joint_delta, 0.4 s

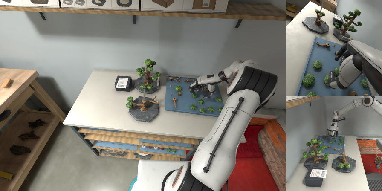R joints 33 50 70 11 90 -136, 634 -224 84, -11 6 -99, 44 90 0, 29, tips 23 31 157, 23 102 158, 9 62 105, -14 57 94, -31 55 84. Torso joints 573. Base. Camera 20 157 786, 65 2 -76, 3 -100 0

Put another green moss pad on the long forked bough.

R492638288457575512501i500500500m500500499r500500500l501500500 B500500500
